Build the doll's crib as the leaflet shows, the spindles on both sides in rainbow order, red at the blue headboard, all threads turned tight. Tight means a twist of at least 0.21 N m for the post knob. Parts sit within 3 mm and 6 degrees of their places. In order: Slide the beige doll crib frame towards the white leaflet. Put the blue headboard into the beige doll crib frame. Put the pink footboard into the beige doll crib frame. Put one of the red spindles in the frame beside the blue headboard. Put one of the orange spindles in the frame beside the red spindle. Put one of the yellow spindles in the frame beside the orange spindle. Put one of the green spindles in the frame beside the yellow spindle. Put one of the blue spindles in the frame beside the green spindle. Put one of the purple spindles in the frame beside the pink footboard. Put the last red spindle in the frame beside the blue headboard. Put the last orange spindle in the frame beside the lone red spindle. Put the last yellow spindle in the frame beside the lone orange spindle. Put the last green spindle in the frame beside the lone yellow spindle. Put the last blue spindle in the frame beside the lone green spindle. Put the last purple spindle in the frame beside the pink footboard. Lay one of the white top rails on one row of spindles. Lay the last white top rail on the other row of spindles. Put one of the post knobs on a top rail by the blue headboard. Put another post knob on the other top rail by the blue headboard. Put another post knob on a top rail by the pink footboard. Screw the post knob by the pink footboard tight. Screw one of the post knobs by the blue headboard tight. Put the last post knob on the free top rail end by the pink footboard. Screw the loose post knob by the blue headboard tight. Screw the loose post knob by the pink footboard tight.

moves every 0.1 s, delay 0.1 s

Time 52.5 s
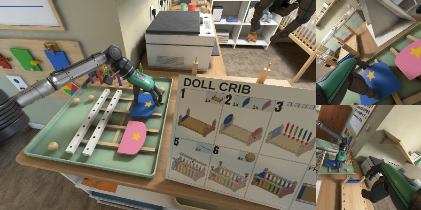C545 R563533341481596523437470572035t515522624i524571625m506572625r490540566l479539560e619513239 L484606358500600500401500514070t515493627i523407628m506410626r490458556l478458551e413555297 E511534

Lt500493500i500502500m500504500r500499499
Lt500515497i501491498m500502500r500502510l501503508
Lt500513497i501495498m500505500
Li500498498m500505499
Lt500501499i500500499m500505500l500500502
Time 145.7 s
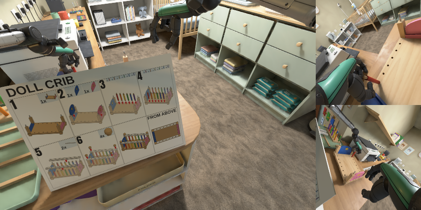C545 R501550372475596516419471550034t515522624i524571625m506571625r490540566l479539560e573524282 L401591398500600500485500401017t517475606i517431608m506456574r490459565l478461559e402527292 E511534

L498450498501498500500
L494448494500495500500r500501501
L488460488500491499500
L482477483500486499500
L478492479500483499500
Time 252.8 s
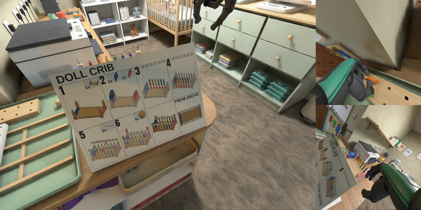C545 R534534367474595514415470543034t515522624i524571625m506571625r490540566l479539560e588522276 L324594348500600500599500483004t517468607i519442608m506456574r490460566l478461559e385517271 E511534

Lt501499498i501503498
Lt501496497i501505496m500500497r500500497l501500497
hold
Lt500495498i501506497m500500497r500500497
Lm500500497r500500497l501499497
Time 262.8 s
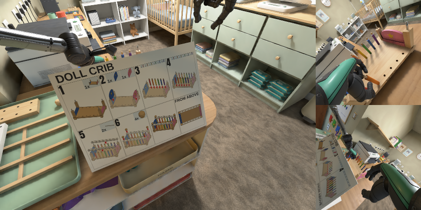C545 R534534367473595514415470543034t515522624i524571625m506571625r490540566l479539560e588521276 L441592376501600503512503401017t517475606i517431607m507456574r490460564l479462558e403505285 E511534

L500487499r500500502l500500501
L500466500r500499501l500499501
L495451499500498500500
L485451495500496500500
L471465491499493500500
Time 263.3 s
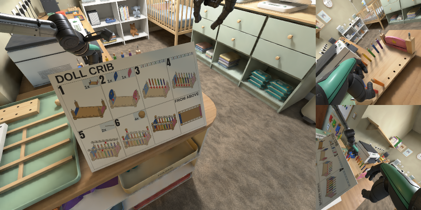C545 R534534367473595514415470543034t515522624i524571625m506571625r490540566l479539560e587521276 L438577376501600503514503401017t517475606i517431607m507456574r490460566l478461559e400501280 E511534

L456482488499489499500
L447496486499486499500
L444501484499485500500
L445502484499485501500
L445502484499485501500e481511478
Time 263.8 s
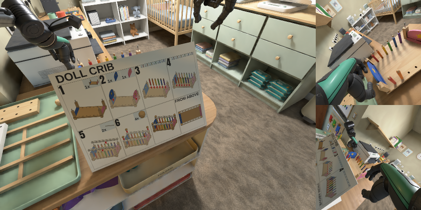C545 R534534367473595514415470543034t515522624i524571625m506571625r490540566l479539560e588521276 L414572369501600502536502407017t517475606i517431607m507456574r490460566l478461559e388505268 E511534

L445503484499486500500e483511479
L444502485499486500500e483514479
L444502484499485500500e485516481
L444502484499485501500
L444503484499485501500
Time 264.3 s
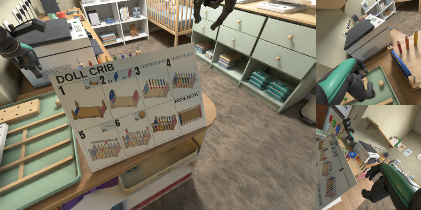C545 R534534367473595514415470543034t515522624i524571625m506571625r490540566l479539560e588522276 L386573361501600502558501419017t517475606i517431607m507456574r490460566l478461559e380512257 E511534

L444501485499485501500
L444501485499485501500e496502489
L444501484500485501500e498497491
L444501484500485501500e499497493
L444501484499485501500e499500496
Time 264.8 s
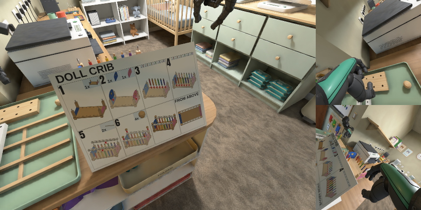C545 R534534367473595514415470543034t515522624i524571625m506571625r490540566l479539560e588521276 L358574354500600502577501436017t517475606i517431607m507456574r490460566l478461559e377515252 E511534

L444501484499486501500
L444501484499486500500
L445502484500485500500
L445501484500485500500
L446503484499485501500e501512511
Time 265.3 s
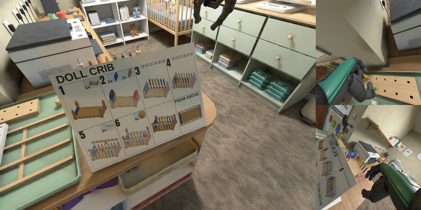C545 R534534367473595514415470543034t515522624i524571625m506571625r490540566l479539560e588522276 L328575345501600501591499459017t517475606i517431607m507456574r490460566l478461559e377519253 E511534

L448506484499486501500e503510516
L458512487499489501500
L472518492500493501500
L486520497500496501500
L495517499
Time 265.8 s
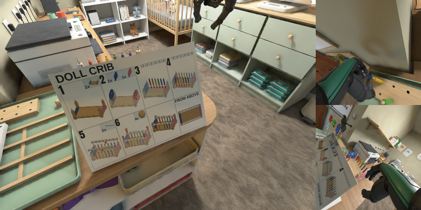C545 R534534367474595514415470543034t515522624i524571625m506571625r490540566l479539560e588521276 L313581341501600500596499473017t517475606i517431607m507456574r490460566l478461559e378523260 E511534

L499510500
hold
L500501500
L500500500
hold
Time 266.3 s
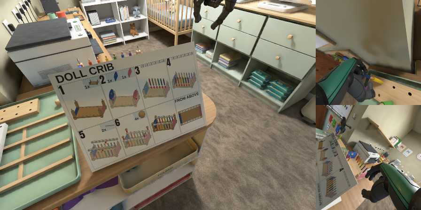C545 R534534367474595514415470543034t515522624i524571625m506571625r490540566l479539560e588521276 L312584341500600500596500473017t517475606i517431607m507456574r490460566l478461559e378524260 E511534

hold
L501507501
L501515502
L500520501
L499518501
L499513500
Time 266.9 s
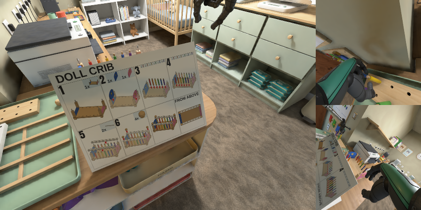C545 R534534367474595514415470543034t515522624i524571625m506571625r490540566l479539560e588521276 L312592342500600499596500473017t517475606i517431607m507456574r490460566l478461559e379525262 E511534

L500508500
hold
L500501500
L500500500
hold
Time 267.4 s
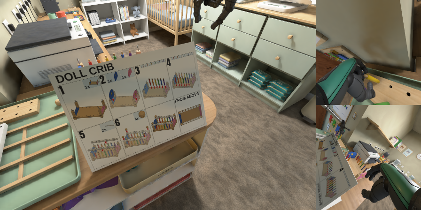C545 R534534367474595514415470543034t515522624i524571625m506571625r490540566l479539560e588521276 L312594342500600500596500473017t517475606i517431607m507456574r490460566l478461559e379526263 E511534

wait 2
Lt500495500i500505500
hold
Li500505500
Li500505500
Lt500499500i500505500
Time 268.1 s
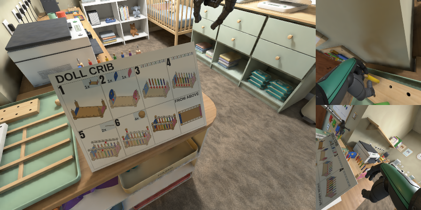C545 R534534367474595514415470543034t515522624i524571625m506571625r490540566l479539560e588521276 L312594342500600500596500473009t517470606i518437608m507456574r490460566l478461559e379526263 E511534

Lt500498500i500505500
Lt501497500i501505500
Lt501496500i501505500
Lt500498500i500501500
Lt500499498i500502498m500500499
